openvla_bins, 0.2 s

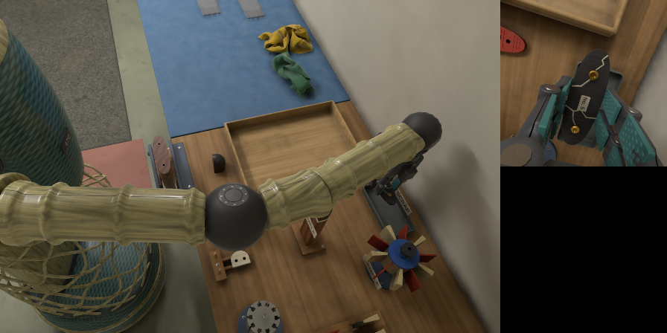R 370 44 1035, -4 53 85, 95 -23 19, 40. Base. Camera 983, 5 -53 -85

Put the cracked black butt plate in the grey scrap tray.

128 128 128 128 128 128 72 132 128 128
